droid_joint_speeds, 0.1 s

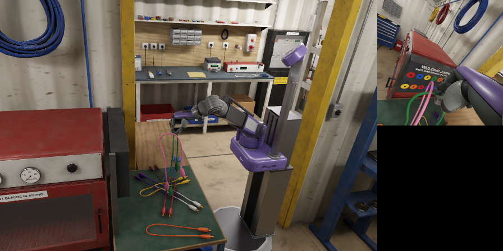R joints -41 120 272 -49 -92 64, 697 378 535, 30 -4 -95, 79 -55 27, 0, tips 15 40 122, 23 52 120, 6 52 123, -8 28 64, -17 31 57. Torso joints 703. Base. Camera 996 1495 1157, -28 -85 -45, -96 28 8

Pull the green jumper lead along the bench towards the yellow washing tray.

[0.00, 0.00, 0.000, 0.00, 0.00, 0.00, 1.00, 0.000, 0.000, 0.000, 0.000, 0.000, 0.000, 0.000, 0.000, 0.000, 0.000, 0.000, 0.000, 0.000, 0.000, 0.000, 0.000, 0.000, 0.000, 0.00]
